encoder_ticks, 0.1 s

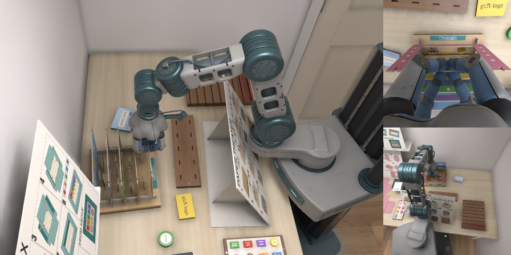R joints 25 -7 12 105 0 62 -48, 557 -180 987, 1 0 -100, 86 51 1, 3, tips 0 -10 157, 11 0 156, 0 11 156, -12 0 156. Torso joints 588. Base. Camera 776 471 2017, -29 -52 -80, -91 40 7
2335,1963,2186,3248,2042,2751,1505,3,0,-10,157,11,0,156,0,11,156,-12,0,156,588,0,0,2048

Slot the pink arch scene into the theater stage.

2335,1963,2189,3254,2043,2741,1505,0,0,8,147,-15,-1,138,-1,-15,139,15,0,137,588,0,0,2048
